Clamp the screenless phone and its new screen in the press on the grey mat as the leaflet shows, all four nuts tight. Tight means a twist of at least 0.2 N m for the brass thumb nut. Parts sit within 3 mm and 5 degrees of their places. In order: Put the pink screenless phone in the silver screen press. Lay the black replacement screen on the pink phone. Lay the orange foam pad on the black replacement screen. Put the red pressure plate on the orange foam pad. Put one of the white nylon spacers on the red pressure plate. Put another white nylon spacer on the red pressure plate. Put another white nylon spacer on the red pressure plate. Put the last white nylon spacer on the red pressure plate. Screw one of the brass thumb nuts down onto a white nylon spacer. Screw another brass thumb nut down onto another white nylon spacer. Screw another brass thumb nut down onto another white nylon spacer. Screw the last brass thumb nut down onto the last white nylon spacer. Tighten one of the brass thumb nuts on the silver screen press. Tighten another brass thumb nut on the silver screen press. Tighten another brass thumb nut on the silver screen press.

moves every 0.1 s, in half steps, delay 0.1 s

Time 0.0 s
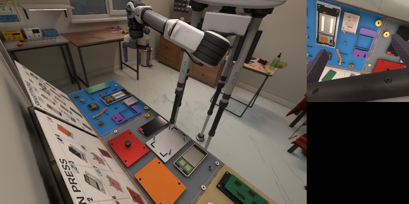C538 R484581428500600501595500467110e547539365

hold
B501502497
B502507488
B505515475
B508523463
B511529453
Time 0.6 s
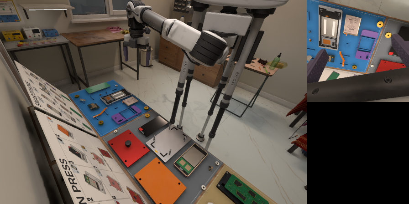C538 R484581431500600500593500463110e545539366

B512534445
B514537439
B515539435
B516540434
B515539435
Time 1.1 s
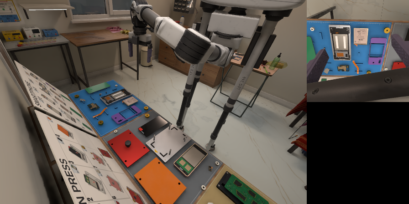C538 R488581447500600500582500442110e531539369

B514536440
B512532446
B510527455
B507521465
B504514478
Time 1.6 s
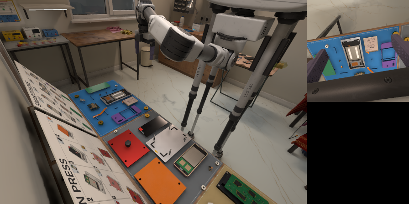C538 R492581457500600500570500429110e522539373

B502506490
hold
hold
hold
hold
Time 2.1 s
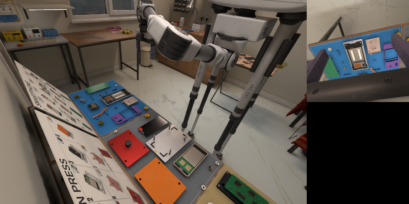C538 R493581459500600500568500427110e520539374

hold
R500508500e500508500
R500522500e500522500
R500538500e500538500
R500550500e500548500
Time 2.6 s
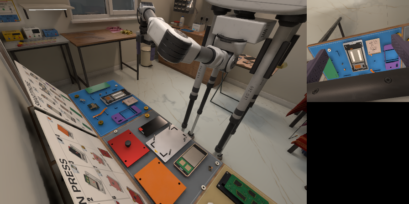C538 R493585459500600500568500427110e520543374

R500558500e498552498
R500548500e500544498
R500540500e500540500
R500538500e500540500
R500538500e500540500
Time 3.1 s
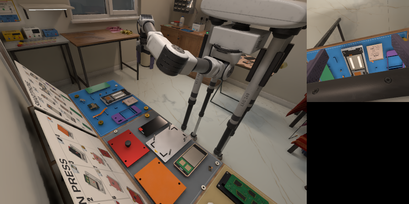C538 R493597459500600500568500427110e520553374

R500536500e500538500
R500528500e502532502
Re502518502
hold
hold
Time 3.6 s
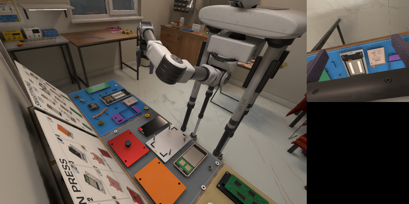C538 R493603459500600501568500427110e520561374

hold
hold
R508506479500500500474
R519510454
R529514427
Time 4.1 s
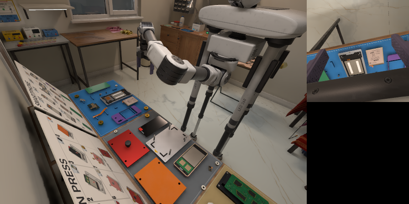C538 R494604456500600500568500427110e521561373

R537518410
R542520400e584510415
R542522396e600496419
R542520396e603506425
R544520396
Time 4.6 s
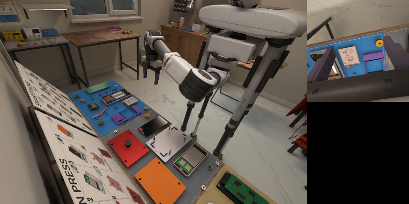C538 R504609432499600501568501427084e540564353

R542522398e612518440
R542522398e625502450
R542520396e623512460
R542520396
R542520398e623520478
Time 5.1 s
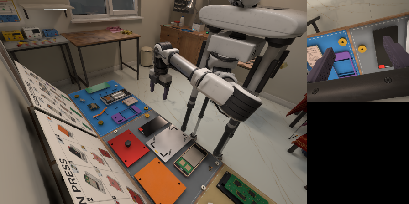C538 R515614405499600501568501427084e571569338

R544520398e626502492
R544520396e621510500
R542522396
R542522396e603514514
R542520398e598496521
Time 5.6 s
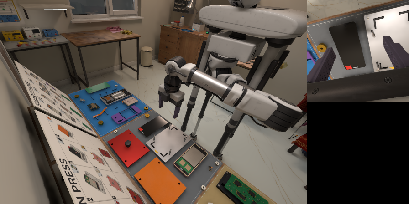C538 R527620375499600501568501427084e608576336

R542520398e588500524
R542522398e576518523
R542520396e562526521
R544520396
R542520400498498498500
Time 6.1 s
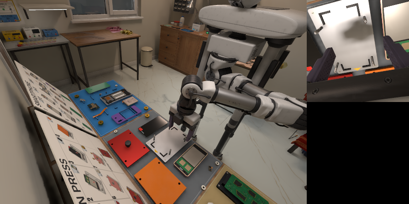C538 R537625351499600501568501427084e625578341

R539522408
R528520429
R520522452
R509514477
hold
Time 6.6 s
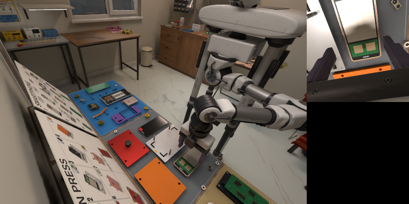C538 R545631332500600500569500427084e634583344

hold
hold
hold
R504522498500502500503
R508542499
R506550499
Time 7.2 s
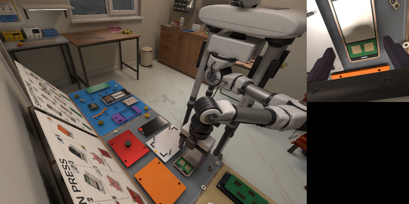C538 R546634332500600500568500427084e635586345

R502542498
R500528500500500502496
R500512500
R500502500500500500500
R500500500500500500505
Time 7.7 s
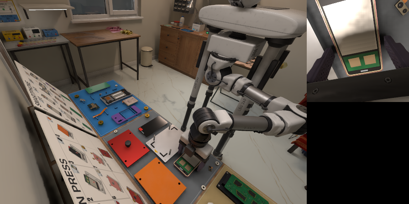C538 R546641332499600500568500427086e636589345

R500500500500500500484
hold
hold
hold
R500486500
R500462500
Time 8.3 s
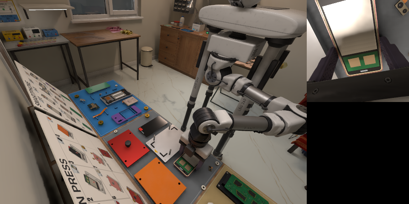C538 R546641332500600500568500427072e636588345

R489440511
R468428531
R443440554
R428470570
R423502576
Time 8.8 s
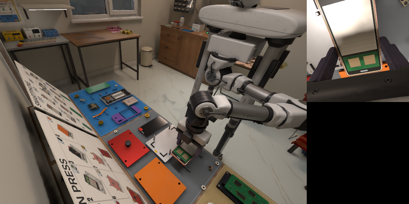C538 R538627339500600500568500427072e626580341

R427526572
R445540554
R473548527
R493540507
R500520500
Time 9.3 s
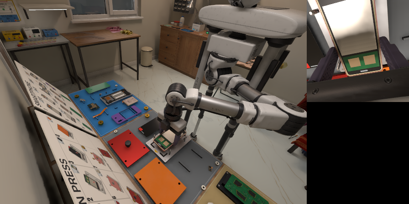C538 R525635353500600500568500427072e614583336

hold
hold
hold
R502504502504500500500
R502508504508500501500
R502510502508498501500e506524501
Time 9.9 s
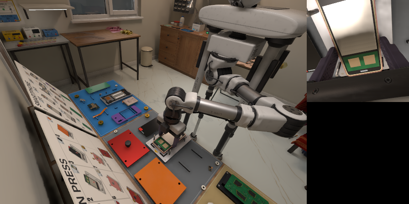C538 R525637353500600501568501427072e614583337

R500508500506500501500e504522498
R498504498e500508500
R496500496
R496500498498500504500
R498502498
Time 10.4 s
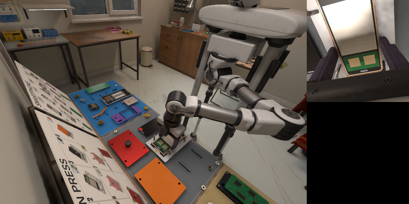C538 R525639353499600506568505427072e615587337

R500502496498500504500
R503502494498500502500
R502502496494500497500
R500504498493500495500
R500504500493500495500
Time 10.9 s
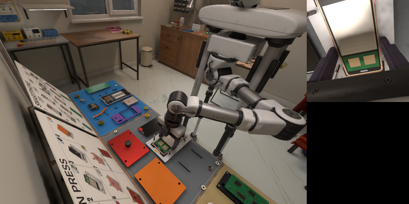C538 R525639353498600503568504427072e616587337

hold
R500502500
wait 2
R500502500500500500514
R500502500500500500508
hold
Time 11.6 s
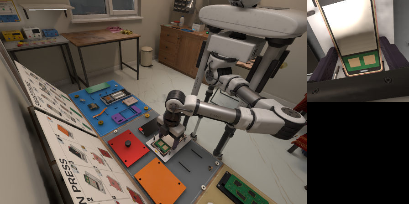C538 R525640353499600500568501427072e614586336

hold
hold
hold
hold
hold
R500488500
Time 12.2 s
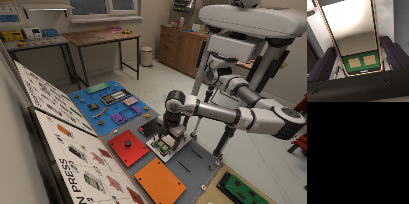C538 R525640353500600500568500427080e614586336

R500468500
R491452509
R479444526
R462454548
R446476566
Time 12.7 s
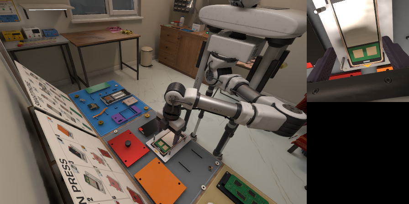C538 R523631355499600500568500427080e612581336

R439494578
R437500579
R448504566
R464510546
R481512524
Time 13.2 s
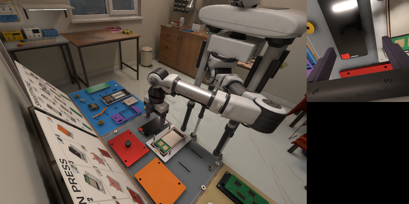C538 R509629373500600500568500427080e590577334

hold
hold
R500500500
hold
R500508500
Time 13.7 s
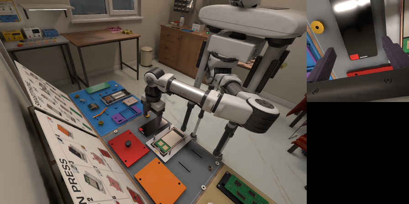C538 R506630376500600500568500427080e586577334

R502520498
R502534498
R502544500500500498500
R502542500
R500534500
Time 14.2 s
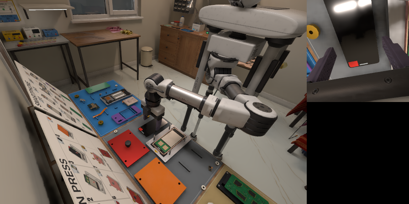C538 R507639376501600500568500427080e586581334

R500524500
R500512500
R500504498
hold
R500502500500500500485
hold
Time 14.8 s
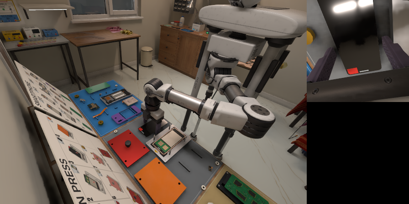C538 R507642376500600500568500427080e586583334

hold
hold
hold
hold
R500486500
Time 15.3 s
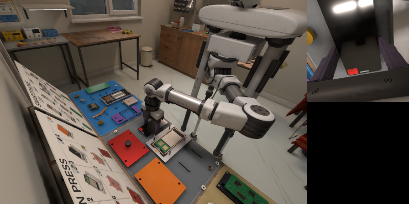C538 R507642376500600500568500427069e586583334

R500462500
R510440487
R526428467
R545440443
R561470424
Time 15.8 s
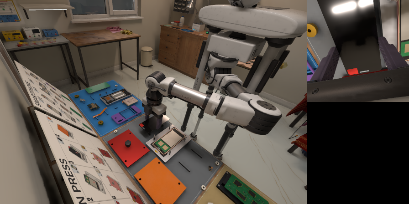C538 R509631373500600500568500427069e590577334

R568500415e600520507
R566522419
R547536439
R524546469
R507540491
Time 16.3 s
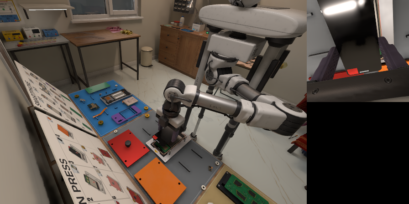C538 R525633353500600501568500427069e614582336

hold
R500504502
hold
hold
R498504500502500500500
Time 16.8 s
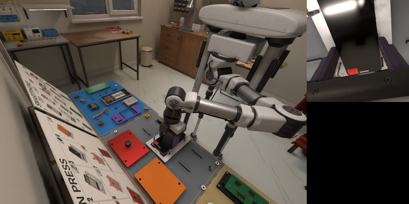C538 R525637353500600500568500427069e614584336

R498510498
R500512498
R500508498500500500514
R500502500500500500506
hold
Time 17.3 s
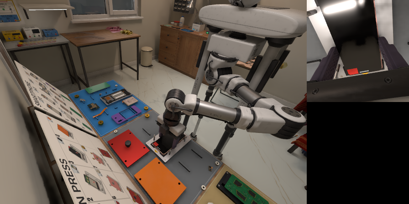C538 R525639353500600501568501427069e614585336

R500500500
hold
hold
hold
R500496500
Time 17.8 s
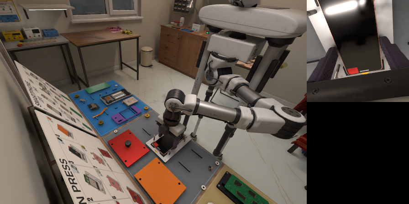C538 R525639353500600501568501427075e614585336

R500492500500500500485
R500492500
hold
hold
hold
R500504500
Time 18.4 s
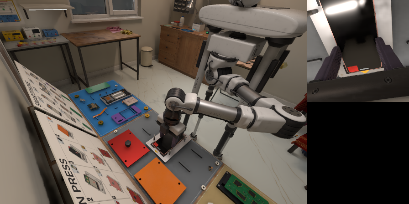C538 R525637353500600501568501427060e614584336

R500508500
R500508498
R498504496
R500502498
R500502502
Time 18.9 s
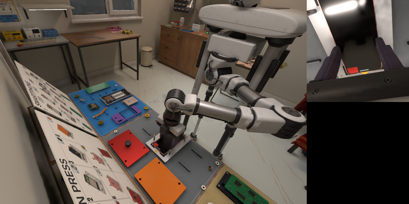C538 R525638352500600501568501427060e614585336

R500502504
R499502506
R499502506
hold
hold
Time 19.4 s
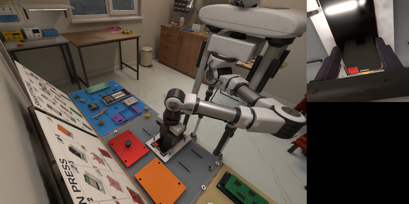C538 R525638353500600501568501427060e614585336

R500480500
R498458498500498500466
R499444490500492504500
R500446482501482508500
R501464476500466514500
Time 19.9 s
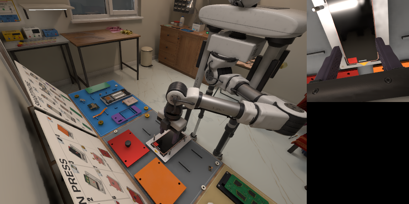C538 R525630352498600501571502430052e614581337

R499486472500454520500
R498498468501448524500
R498500464501448524500
R500498462501448522500
R500498462499448522500
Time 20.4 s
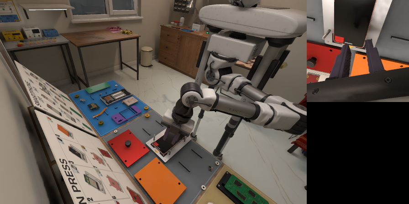C538 R525627344480598497592518465026e624583340

R501498460499448524500e538528516
R501500460499448524500
R501500460499448524500
R503498460499448522500
R502498464501448522500
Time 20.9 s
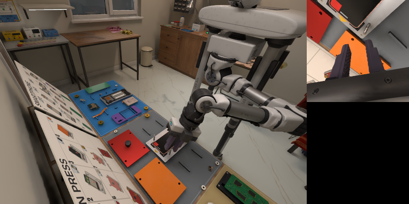C538 R525626333464592484592538510026e634589344

R502500466501448524500
R501502470499448524500e515530512
R503504472499448522500e509532509
R504516468500458518500
R504532464500468514500
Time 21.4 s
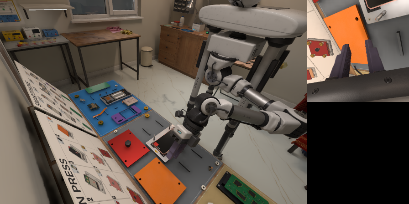C538 R526627324458584465566555551026e639598348

R503542474499482508500
R501542488
R500526498
hold
hold
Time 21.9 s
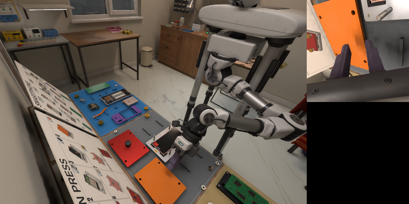C538 R526635320458582461560557556026e639603349

R502500500
R500502500
R498516498
R494530495
R495530493
R495518493
R494508495
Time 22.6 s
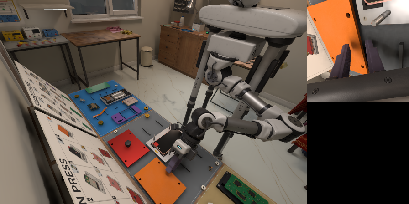C538 R525640319458582461560557556026e639605349

R493502495
R493500493
R493500491
R495498493491500509500
R496494498482500520500
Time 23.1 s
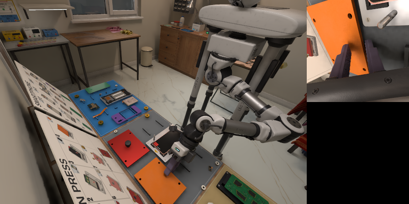C538 R523640318458582461560558556026e638606349

R500486500477500526500
R498478498475500527500
R496474498475500527500
R494472497477500526500
R494470497479500522500
